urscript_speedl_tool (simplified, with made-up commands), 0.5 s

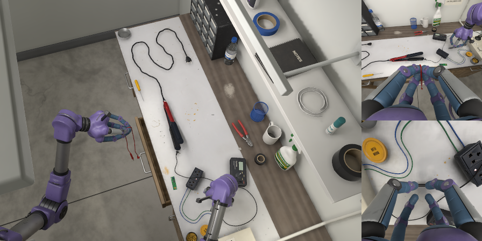R 222 1547 325, 0 100 0, 44 0 90, 33, tips 0 -26 179, 27 0 179, 0 26 179, -27 0 179. L -207 1262 570, 79 59 16, 55 -57 -61, 0, tips 0 8 179, 9 -2 180, -1 -11 181, -10 -1 180. Camera 2380, 2 90 44, 100 -3 0

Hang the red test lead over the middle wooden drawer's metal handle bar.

right: speedl(in_tool([0.000, 0.000, 0.000, 0.00, 0.00, 0.00]), a=5)
right: rq_move(212)
right: set_thumb([0.000, 0.000, 0.000])
right: set_index([0.000, 0.000, 0.000])
right: set_middle([0.000, 0.000, 0.000])
right: set_ring([0.000, 0.000, 0.000])
left: speedl(in_tool([0.008, 0.003, 0.020, 0.00, 0.00, 0.00]), a=5)
left: rq_move(255)
left: set_thumb([0.000, 0.000, 0.000])
left: set_index([0.000, 0.000, 0.000])
left: set_middle([0.000, 0.000, 0.000])
left: set_ring([0.000, 0.000, 0.000])
